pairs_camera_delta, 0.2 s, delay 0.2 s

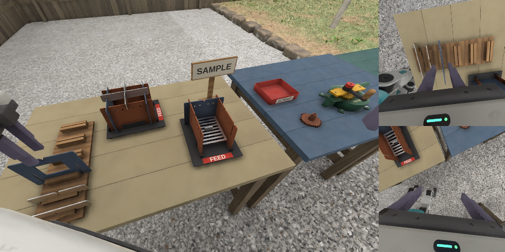R 360 4 243, 0 67 74, 97 19 -17, 128. L -431 78 446, -1 67 74, -30 -71 64, 40. Head 15 48. Camera 1353, 0 -67 -74

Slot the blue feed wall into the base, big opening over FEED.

R: position x=+0 y=+0 z=+0 | L: position x=-1 y=+29 z=+36 rotation rx=-0.1 ry=-0.3 rz=-0.4
